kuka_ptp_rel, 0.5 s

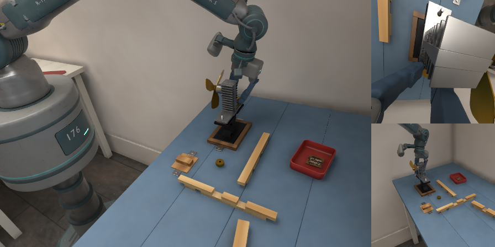R joints -16 63 63 10 64 -58, 657 222 920, -22 10 -97, -91 35 24, 22. Torso joints 278. Base. Camera 733 -509 1340, -28 77 -58, 96 25 -12

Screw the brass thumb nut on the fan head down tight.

PTP_REL {A1 0.79, A2 -1.57, A3 3.46, A4 3.40, A5 -4.59, A6 15.51}
GRIP(34.1)
